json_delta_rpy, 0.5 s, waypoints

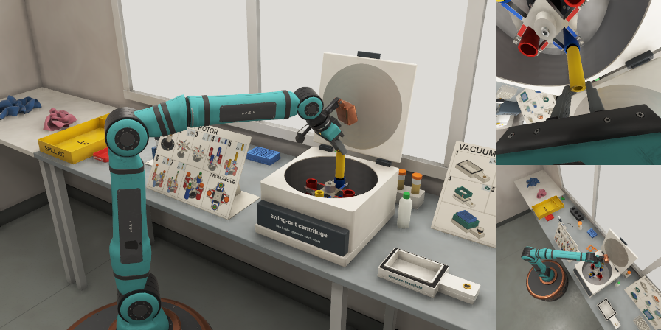R 703 -324 1071, 55 -20 -81, 33 94 0, 28. Base. Camera -558 -1258 1773, 60 67 -44, 73 -68 -3

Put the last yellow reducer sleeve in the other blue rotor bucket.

{"arm": {"position": {"x": 0.1, "y": 0.5, "z": -42.8}, "rotation": {"roll": 0.1, "pitch": 0.0, "yaw": 0.4}, "grip": 0.16}, "base": {"forward": -0.1, "left": -0.2, "turn_left": 0.0}}
